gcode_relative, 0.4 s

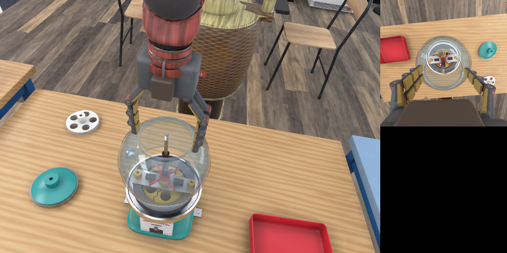R 715 34 1022, 1 0 -100, 6 -100 0, 110. Base. Camera 1051 135 1422, -68 -11 -73, -26 96 9

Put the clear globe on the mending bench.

G91 G1 X-1.2 Y0.1 Z110.1 A0.0 B0.0 C0.0 S99.9
